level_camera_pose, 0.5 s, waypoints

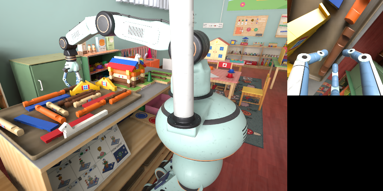R -430 344 967, 0 100 -1, -85 0 53, 43, tips 0 -30 147, 25 15 147, -26 15 147. Base. Camera 1197, 0 40 92, 100 -1 0
R392586492500600499415500553043t500500500i500500500m500500500 B500500500

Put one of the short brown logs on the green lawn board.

R394586490500600499415500553044
